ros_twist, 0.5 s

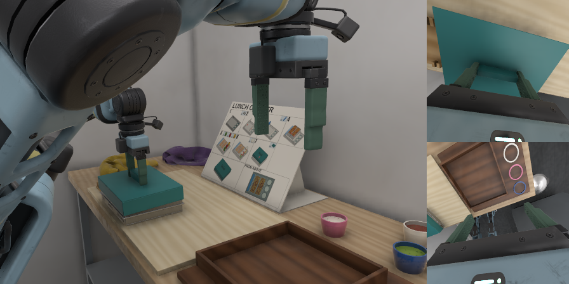R 481 -307 295, 0 0 -100, 0 -100 0, 110. L 373 245 100, 3 3 -100, 16 -99 -3, 79. Base. Camera 214 -699 380, 38 90 -20, 92 -39 -3

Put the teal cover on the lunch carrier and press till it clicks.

right_twist: {linear: {x: 0.000, y: 0.000, z: 0.000}, angular: {x: 0.00, y: 0.00, z: 0.00}}
right_gripper: {position: 0.110}
left_twist: {linear: {x: 0.003, y: 0.002, z: -0.014}, angular: {x: -0.04, y: 0.03, z: 0.01}}
left_gripper: {position: 0.071}
cmd_vel: {linear: {x: 0.000, y: 0.000}, angular: {z: 0.000}}
